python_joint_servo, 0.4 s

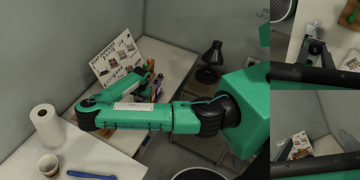R joints 58 110 -55 134 -25 0 -42, 499 -387 531, 89 46 -7, 43 -87 -22, 110. L joints 80 64 -100 120 -104 76 -167, 469 310 157, 1 0 -100, 70 71 1, 28. Torso joints 795. Base. Camera -261 656 1136, 62 -27 -74, -39 -92 1
right.servo_j([1.015, 1.917, -0.962, 2.340, -0.433, 0.003, -0.736])
right.gripper.move(0.110)
left.servo_j([1.401, 1.125, -1.746, 2.097, -1.816, 1.324, -2.908])
left.gripper.move(0.028)
torso.move(0.795)
base.move(0.000, 0.000, 0.000)

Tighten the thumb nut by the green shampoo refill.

left.servo_j([1.387, 1.123, -1.730, 2.095, -1.816, 1.335, -2.376])
left.gripper.move(0.043)
